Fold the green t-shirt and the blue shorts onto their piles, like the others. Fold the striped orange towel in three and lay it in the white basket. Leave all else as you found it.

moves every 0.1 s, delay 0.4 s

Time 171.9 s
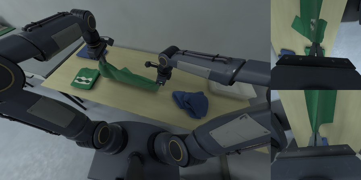C558 R538616333504599514529486595004e580534264 L453593358504599513471514405003e427534275 E508558

R496469487502500499500 L497468489502501500500
R497469486502500499500 L497468488502500500500
R497468486502500500500 L497468486502499499500
R496468486502501500500 L496468486502500499500
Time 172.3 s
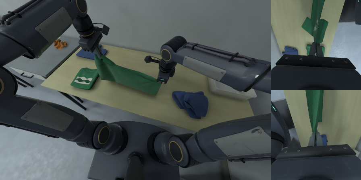C558 R536603328505599516529483594004e580533256 L452579354505599516471517406003e426533270 E508558

R496467486502500499500 L496467485503500500500
R496468486502500499500 L496468485502500500500
R496468486502500499500 L496469484502500499500
R496468486502500499500 L495469484502500499500
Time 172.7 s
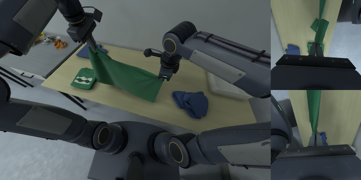C558 R535590323506598519529480594004e581532250 L451566349506598519472520406003e426533267 E508558

R496469486502500499500 L495469484502500500500
R497470486 L496470484502500500500
R497474488502500500500 L497476487
R498481491 L498483490501500499500
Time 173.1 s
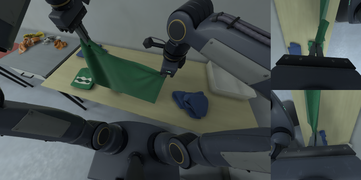C558 R533576317507597522528477593004e581532247 L449553344507597522472523407003e425533264 E508558

R499490495 L499491495
L499496497
L500499499
hold
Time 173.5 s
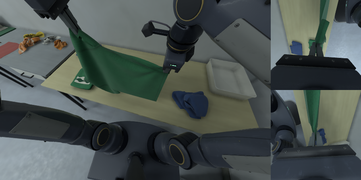C558 R531565312507597524528474593004e581532246 L447542338507597524472526408003e425533265 E508558

hold
hold
hold
hold
